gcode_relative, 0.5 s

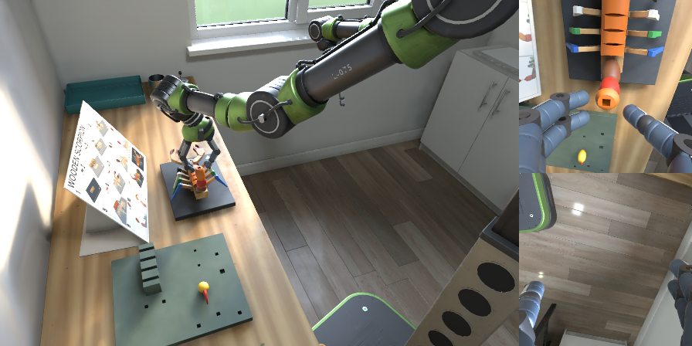R 647 -266 207, 0 0 -100, 100 0 0, 126, tips 0 -75 146, 12 74 147, -12 74 147. L 614 327 176, -10 12 -99, -35 -93 -8, 34, tips 0 27 145, 12 -25 146, -12 -23 146. Base. Camera -108 712 851, 57 -49 -66, -63 -77 3

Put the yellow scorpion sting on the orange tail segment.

T2 G91 G1 X-5.7 Y60.2 Z10.4 A12.8 B-9.5 C-34.7 S37.0
T2 M100 (index) 0.0 -1.4 0.0
T2 M100 (middle) 0.0 -1.1 0.6
